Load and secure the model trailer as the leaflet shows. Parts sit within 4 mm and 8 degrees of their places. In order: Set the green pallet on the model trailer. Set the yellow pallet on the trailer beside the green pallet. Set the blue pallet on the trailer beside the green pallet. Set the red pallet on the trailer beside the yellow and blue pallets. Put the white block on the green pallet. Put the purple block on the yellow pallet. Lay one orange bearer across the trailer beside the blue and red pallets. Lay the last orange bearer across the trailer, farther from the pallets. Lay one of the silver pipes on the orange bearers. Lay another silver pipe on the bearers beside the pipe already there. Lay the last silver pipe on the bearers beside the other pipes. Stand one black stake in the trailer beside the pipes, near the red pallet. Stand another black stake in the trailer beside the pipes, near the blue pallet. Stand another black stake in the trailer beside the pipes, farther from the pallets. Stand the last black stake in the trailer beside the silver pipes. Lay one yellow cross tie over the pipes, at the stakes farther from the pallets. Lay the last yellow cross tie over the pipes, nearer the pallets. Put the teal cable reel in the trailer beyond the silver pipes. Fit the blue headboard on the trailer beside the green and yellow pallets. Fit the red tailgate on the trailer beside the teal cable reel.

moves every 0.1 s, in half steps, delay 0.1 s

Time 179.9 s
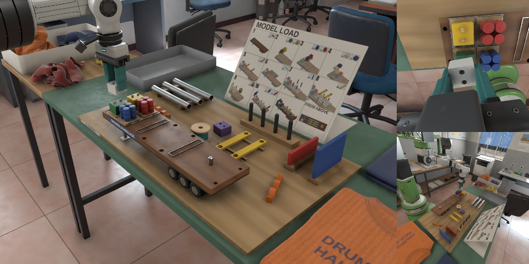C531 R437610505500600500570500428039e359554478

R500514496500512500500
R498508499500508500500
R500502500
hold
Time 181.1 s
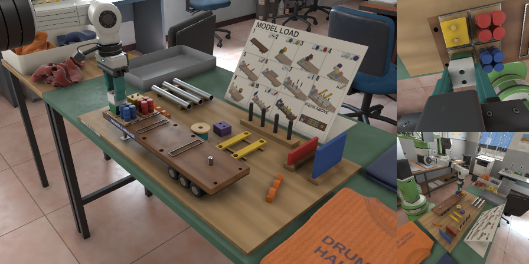C531 R437617504500600500564500423039e358557477

R500508500
hold
hold
R500502500500498500511
hold
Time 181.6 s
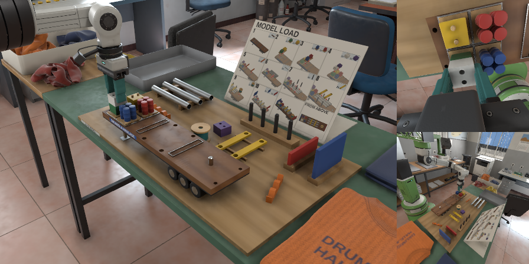C531 R437617504500600500564500423039e359557477

R500502500500500500500
hold
hold
hold
R500494500e499490502
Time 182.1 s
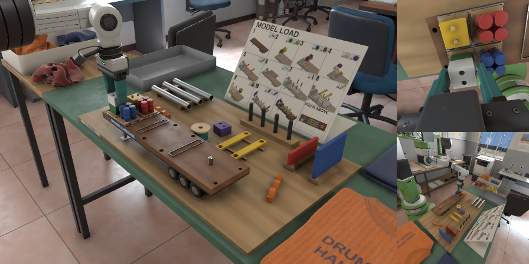C531 R437618504500600500564500423050e359558477

R500484500
R500474500
R501466498
R512464498
